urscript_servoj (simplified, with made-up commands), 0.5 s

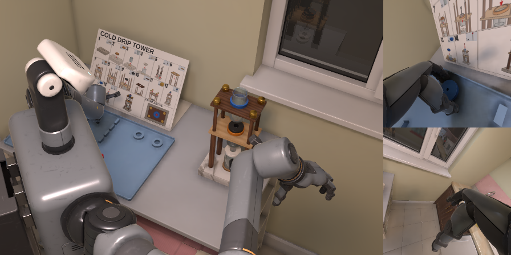R joints 79 94 -65 133 74 -69 64, 542 -223 1335, 0 0 -100, 100 0 0, 96, tips 17 -13 122, 29 106 123, 6 107 125, -18 107 121. L joints 3 57 -50 42 35 -37 118, 271 751 802, 0 0 -100, 18 -98 0, 68, tips 16 -4 124, 27 -89 125, 6 -89 125, -13 -41 66. Torso joints 867. Base. Camera -14 -780 2315, 30 62 -72, 91 -40 3
right: servoj([1.3734, 1.6410, -1.1349, 2.3152, 1.2990, -1.2007, 1.1153])
right: rq_move(0)
right: set_thumb([0.017, -0.013, 0.122])
right: set_index([0.029, 0.106, 0.123])
right: set_middle([0.006, 0.107, 0.125])
right: set_ring([-0.018, 0.107, 0.121])
left: servoj([0.0520, 1.0023, -0.8683, 0.7352, 0.6064, -0.6493, 2.0649])
left: rq_move(75)
left: set_thumb([0.016, -0.004, 0.124])
left: set_index([0.027, -0.089, 0.125])
left: set_middle([0.006, -0.089, 0.125])
left: set_ring([-0.013, -0.041, 0.066])
set_torso([0.867])
set_base([0.000, 0.000, 0.0000])

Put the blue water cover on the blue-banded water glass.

left: servoj([0.0535, 1.0016, -0.8684, 0.7332, 0.6065, -0.6495, 2.0648])
left: rq_move(131)
left: set_thumb([0.017, -0.015, 0.124])
left: set_index([0.026, -0.078, 0.125])
left: set_middle([0.006, -0.076, 0.125])
left: set_ring([-0.013, -0.041, 0.067])
set_base([0.000, 0.000, -0.0005])
